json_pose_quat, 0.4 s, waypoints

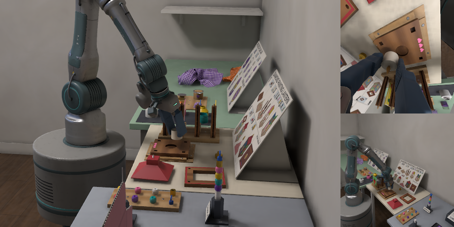R 167 -322 82, 38 -3 -92, 4 100 -1, 36. Base. Camera -951 -1394 637, 68 66 -30, 70 -71 1
{"arm": {"position": [0.167, -0.322, 0.082], "rotation": [0.195, 0.020, 0.981, -0.010], "gripper": 0.036}, "base": [0.000, 0.000, 0.000]}

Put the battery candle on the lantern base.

{"arm": {"position": [0.166, -0.296, 0.055], "rotation": [0.193, 0.026, 0.981, -0.009], "gripper": 0.000}}
